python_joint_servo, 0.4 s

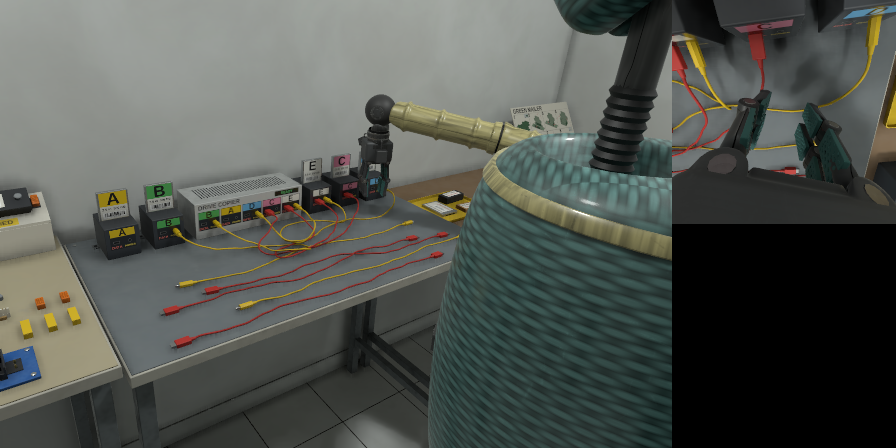R joints 133 93 53 99 -93 -96 58, 566 -746 90, 1 -1 -100, -79 -61 0, 44. Torso joints 566. Base. Camera 113 577 598, 36 -84 -41, -91 -42 6
arm.servo_j([2.329, 1.626, 0.920, 1.726, -1.620, -1.675, 1.020])
arm.gripper.move(0.044)
torso.move(0.566)
base.move(0.000, 0.000, 0.000)

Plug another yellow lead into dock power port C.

arm.servo_j([2.337, 1.709, 0.949, 1.797, -1.657, -1.729, 1.335])
